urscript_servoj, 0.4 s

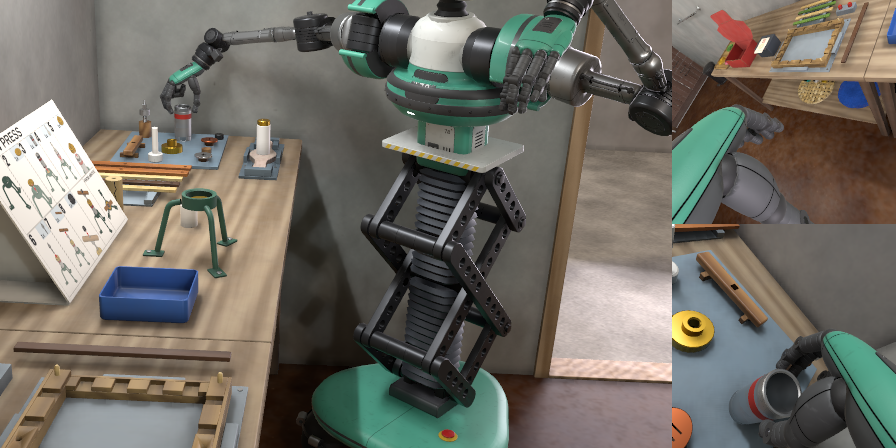R joints 109 117 -111 41 124 -55 -57, 81 -856 902, 0 0 -100, 85 -53 0, 54, tips 15 12 125, 24 81 125, 6 81 125, -10 40 66, -21 39 60. L joints 42 80 6 113 83 -98 22, 417 397 1198, 0 0 -100, -100 0 0, 96, tips 15 12 123, 21 -106 124, 4 -106 125, -13 -107 122, -28 -104 102. Torso joints 272. Base. Camera 1649 1022 1472, -73 -59 -35, -65 76 5
servoj([1.8946, 2.0455, -1.9421, 0.7097, 2.1666, -0.9570, -0.9869]) # right
rq_move(112) # right
set_thumb([0.015, 0.012, 0.125]) # right
set_index([0.024, 0.081, 0.125]) # right
set_middle([0.006, 0.081, 0.125]) # right
set_ring([-0.010, 0.040, 0.066]) # right
set_little([-0.021, 0.039, 0.060]) # right
servoj([0.7249, 1.3909, 0.1046, 1.9800, 1.4399, -1.7172, 0.3892]) # left
rq_move(0) # left
set_thumb([0.015, 0.012, 0.123]) # left
set_index([0.021, -0.106, 0.124]) # left
set_middle([0.004, -0.106, 0.125]) # left
set_ring([-0.013, -0.107, 0.122]) # left
set_little([-0.028, -0.104, 0.102]) # left
set_torso([0.272])
set_base([0.000, 0.000, 0.0000])

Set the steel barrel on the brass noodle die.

servoj([1.8940, 2.0461, -1.9414, 0.7105, 2.1665, -0.9569, -0.9866]) # right
rq_move(175) # right
set_thumb([0.015, 0.018, 0.125]) # right
set_index([0.024, 0.073, 0.125]) # right
set_middle([0.007, 0.072, 0.125]) # right
set_ring([-0.010, 0.041, 0.066]) # right
servoj([0.7235, 1.3906, 0.1064, 1.9802, 1.4398, -1.7176, 0.3891]) # left
set_base([0.000, 0.000, 0.0005])
